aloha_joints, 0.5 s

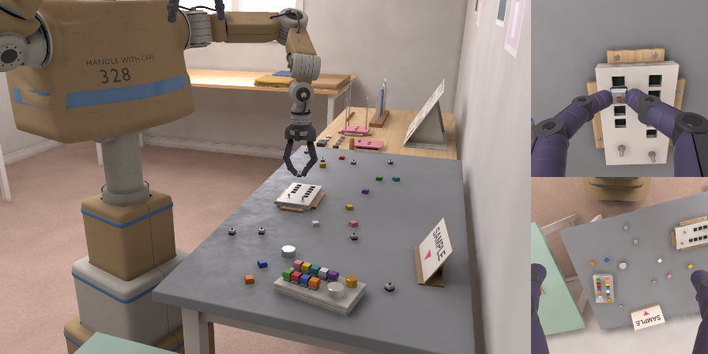R joints 149 -17 -132 52 70 103 -152, 283 28 1356, 0 0 -100, 0 100 0, 126, tips 0 -74 146, 0 74 147. L joints 95 60 -123 111 -62 -7 -25, 313 395 906, 0 0 -100, 96 29 0, 10, tips 0 13 147, 0 -13 147. Torso joints 594. Base. Camera 1039 -750 1378, -56 75 -34, 80 60 -1
[1.666, 1.039, -2.153, 1.929, -1.078, -0.130, -0.435, 0.08, 0.000, 0.013, 0.147, 0.000, -0.013, 0.147, 2.603, -0.297, -2.305, 0.914, 1.222, 1.803, -2.644, 1.00, 0.000, -0.074, 0.146, 0.000, 0.074, 0.147, 0.594, 0.000, 0.000, 0.000]

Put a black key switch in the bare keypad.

[1.557, 1.014, -2.119, 1.870, -1.028, -0.171, -0.469, 0.00, 0.000, 0.009, 0.145, 0.000, -0.007, 0.145, 2.603, -0.296, -2.299, 0.912, 1.214, 1.809, -2.649, 1.00, 0.000, -0.074, 0.146, 0.000, 0.074, 0.147, 0.593, 0.000, 0.000, 0.000]
